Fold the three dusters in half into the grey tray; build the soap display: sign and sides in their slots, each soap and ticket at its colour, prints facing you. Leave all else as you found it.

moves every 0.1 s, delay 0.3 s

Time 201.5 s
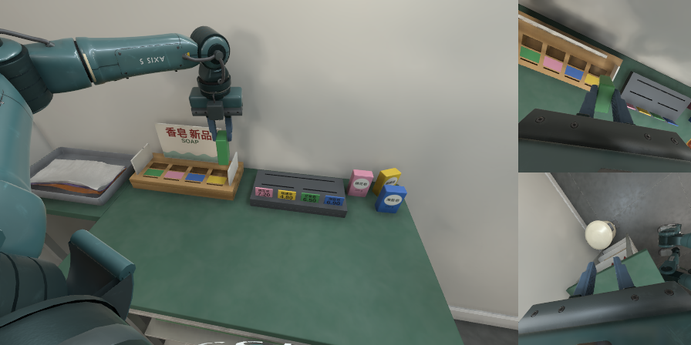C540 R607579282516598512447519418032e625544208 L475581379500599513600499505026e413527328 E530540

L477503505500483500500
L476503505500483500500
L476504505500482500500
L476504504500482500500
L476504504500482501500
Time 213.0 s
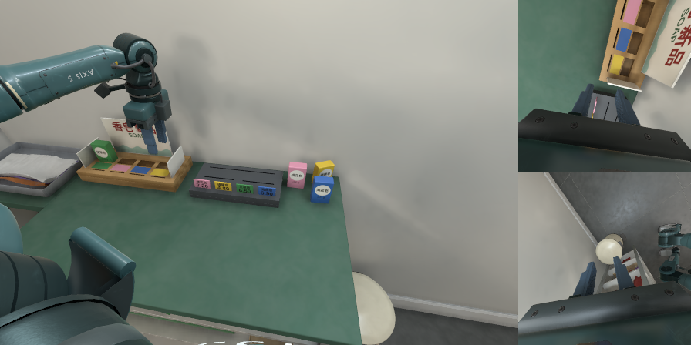C540 R607579281516598512446519418032e625544207 L437584375493600502518499598040e395536315 E530540

hold
hold
hold
hold
hold
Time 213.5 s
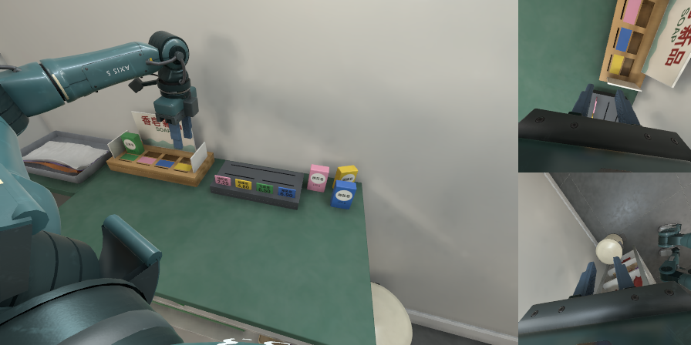C540 R612579270517598511438519424032e623544195 L452584380493600503527499596040e403536324 E536540

L516500497501505501503
L531501494502510503504
L539501492502511504500
L538501492502511504500
L538500493502512503500
L538500493502512503505
L539500493503511503500
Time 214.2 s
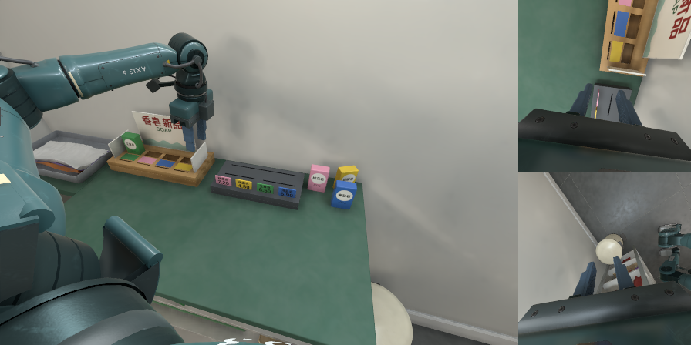C540 R612579270517598511438519424032e623544195 L462585377490599506538498593044e408534328 E536540

L539501492503511503500e528488513
L538501492502512503500e529489512
L538500493502512504504
L538501493502511503500
L538501493502511503500
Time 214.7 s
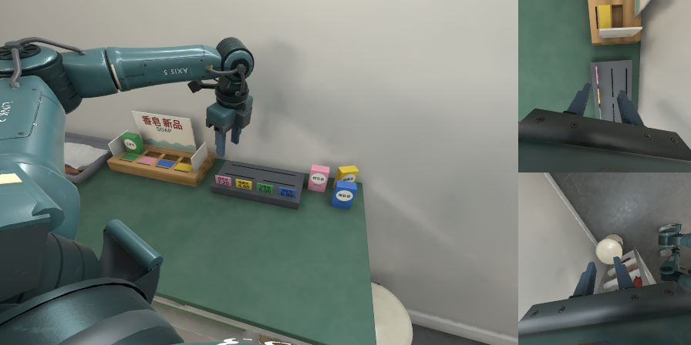C540 R612579270518598511438519424032e623544195 L485585372486598514558497581049e425528336 E536540

L538501493502511503500
L539500493502512503505
L539500493502512503500
L538501493503512503500
L539502496504511503500
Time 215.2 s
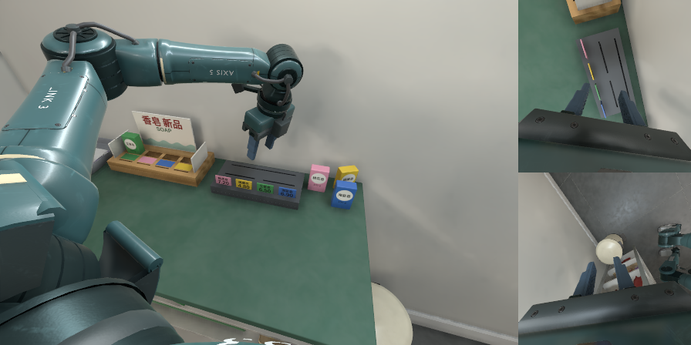C540 R612579270518598511438519424032e623544195 L505585368483596521574499567057e443525341 E536540

L540504499504511502500e537496499
L541506501504512502500
L541505502505512502500
L541506501505512502500
L541505501504512501500
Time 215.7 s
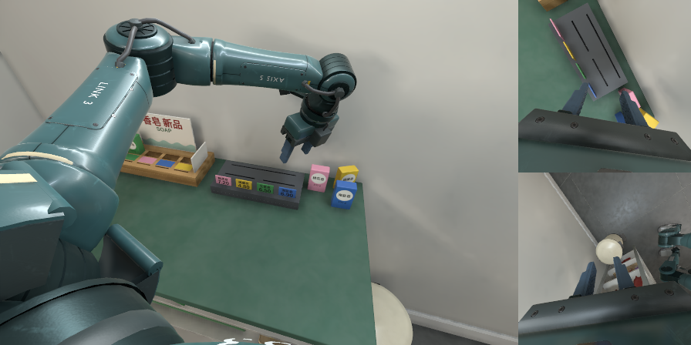C540 R612579270518598511438519424032e623544195 L524586365483594529586500552058e459524341 E536540

L541505501504512501500
L541505501505512502500
L541506501505512502500
L538506501504511501500
L523510504503507500500
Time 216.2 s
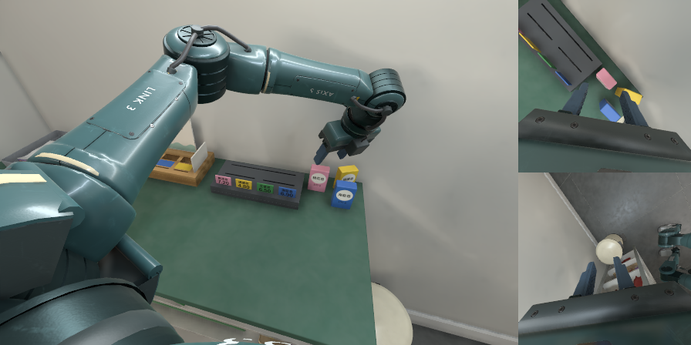C540 R612579270518598511438519424032e623544195 L548589365488591541596500529058e483527336 E536540

L507515507
L499518509
L498517507500500500500
L499511504
hold
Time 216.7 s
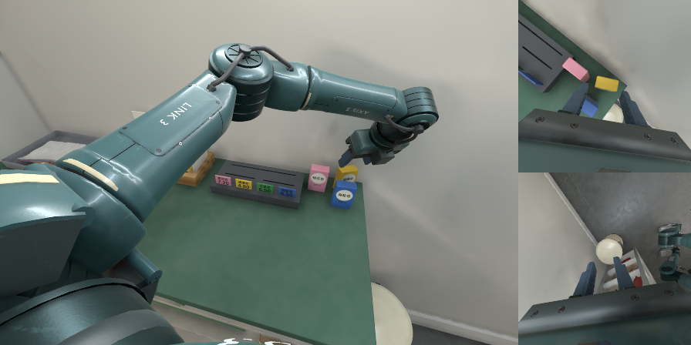C540 R612579270518598511438519424032e623544195 L560595367492588547599500517058e492532333 E536540

hold
hold
L501500501
L502501502
L503502503
L503502503499501500500
